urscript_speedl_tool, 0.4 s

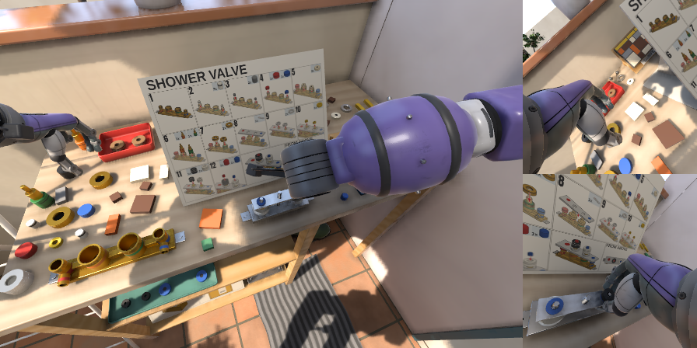R 84 424 295, 0 100 1, 32 -1 95, 20, tips 10 27 124, 25 62 125, 6 64 126, -9 42 56. L -378 345 317, 0 100 0, 1 0 -100, 52, tips 15 -13 124, 23 -80 125, 6 -80 126, -10 -40 66. Base. Head 0 52. Camera 487, 0 78 62, 100 0 0

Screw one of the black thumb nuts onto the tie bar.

speedl(in_tool([-0.031, 0.032, -0.074, 0.00, 0.00, -0.11]), a=5) # right
rq_move(157) # right
set_thumb([0.006, -0.022, 0.003]) # right
set_index([-0.002, 0.029, 0.003]) # right
set_middle([0.000, 0.025, 0.001]) # right
set_ring([-0.001, -0.002, 0.013]) # right
speedl(in_tool([0.000, 0.000, 0.000, 0.00, 0.00, 0.00]), a=5) # left
rq_move(116) # left
set_thumb([0.000, 0.000, 0.000]) # left
set_index([0.000, 0.000, 0.000]) # left
set_middle([0.000, 0.000, 0.000]) # left
set_ring([0.000, 0.000, 0.000]) # left
set_base([0.000, 0.000, 0.000])
set_head([0.00, 0.00])
